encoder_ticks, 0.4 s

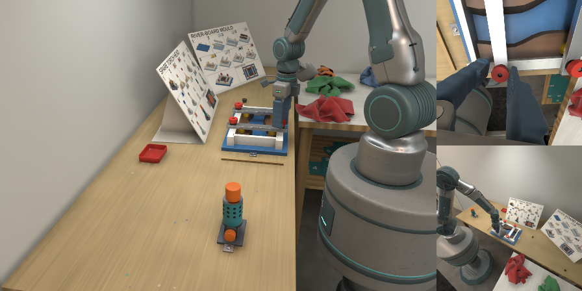R joints 52 21 129 0 30 152, 282 -319 80, -1 0 -100, -40 -92 0, 38. Torso joints 165. Base. Camera 355 831 598, 12 -87 -48, -99 -13 0
2635,2292,3512,2046,2391,3778,38,165,0,0,2048

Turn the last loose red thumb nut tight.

2618,2299,3497,2049,2397,3164,38,165,0,0,2048
